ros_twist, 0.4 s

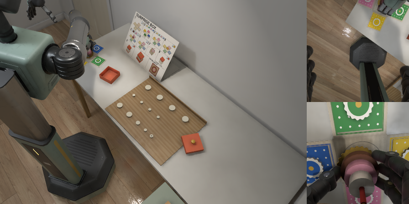R 600 57 37, -6 2 -100, -96 27 6, 52, tips 0 -33 145, 23 29 146, 0 37 147, -23 30 146. L 449 184 396, 0 0 -100, 0 -100 0, 126, tips 0 76 145, 23 -74 147, 0 -74 147, -23 -74 147. Base. Camera -494 -779 1252, 55 17 -82, 31 -95 1

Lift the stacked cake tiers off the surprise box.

right_twist: {linear: {x: -0.007, y: 0.002, z: 0.016}, angular: {x: 0.00, y: 0.00, z: 0.00}}
right_gripper: {position: 0.038}
right_thumb: {thumb_x: 0.000, thumb_y: 0.000, thumb_z: 0.000}
right_index: {index_x: 0.000, index_y: 0.000, index_z: 0.000}
right_middle: {middle_x: 0.000, middle_y: 0.000, middle_z: 0.000}
right_ring: {ring_x: 0.000, ring_y: 0.000, ring_z: 0.000}
left_twist: {linear: {x: 0.000, y: 0.000, z: 0.000}, angular: {x: 0.00, y: 0.00, z: 0.00}}
left_gripper: {position: 0.126}
left_thumb: {thumb_x: 0.000, thumb_y: 0.000, thumb_z: 0.000}
left_index: {index_x: 0.000, index_y: 0.000, index_z: 0.000}
left_middle: {middle_x: 0.000, middle_y: 0.000, middle_z: 0.000}
left_ring: {ring_x: 0.000, ring_y: 0.000, ring_z: 0.000}
cmd_vel: {linear: {x: 0.000, y: 0.000}, angular: {z: 0.000}}
